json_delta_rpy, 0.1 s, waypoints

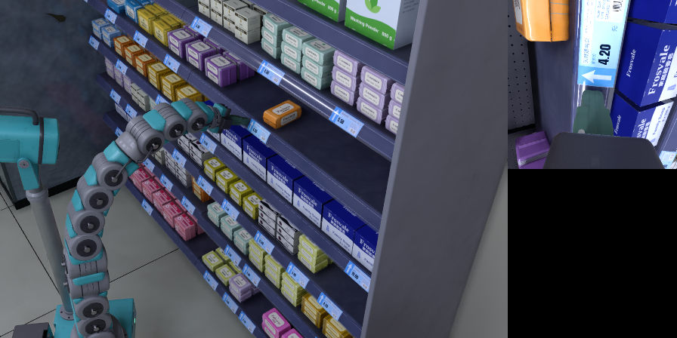R 559 340 1064, 70 52 -48, -42 -24 -87, 0. Camera 422 -1174 2080, 9 78 -62, 99 -11 -1

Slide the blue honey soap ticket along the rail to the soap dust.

{"arm": {"position": {"x": 27.7, "y": -41.1, "z": -2.2}, "rotation": {"roll": 0.7, "pitch": 0.2, "yaw": -1.0}}}
